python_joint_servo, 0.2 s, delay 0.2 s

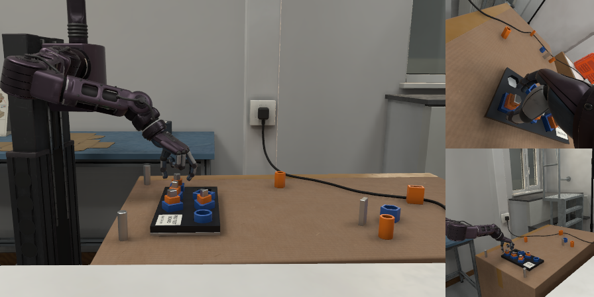R joints 62 80 -80 110 52 -46 48, 472 -353 63, 0 1 -100, 100 -6 0, 51, tips 12 8 104, 20 71 105, 5 72 105, -8 34 55, -18 33 50. Torso joints 702. Base. Camera 707 -1325 321, -12 98 -19, 99 12 1
arm.servo_j([1.083, 1.404, -1.393, 1.915, 0.914, -0.805, 0.830])
arm.gripper.move(0.051)
arm.move_thumb(0.012, 0.008, 0.104)
arm.move_index(0.020, 0.071, 0.105)
arm.move_middle(0.005, 0.072, 0.105)
arm.move_ring(-0.008, 0.034, 0.055)
arm.move_little(-0.018, 0.033, 0.050)
torso.move(0.702)
base.move(0.000, 0.000, 0.000)

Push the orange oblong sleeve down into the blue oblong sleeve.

arm.servo_j([1.145, 1.453, -1.322, 1.898, 1.051, -0.882, 0.858])
arm.move_thumb(0.012, 0.007, 0.104)
arm.move_middle(0.005, 0.071, 0.106)
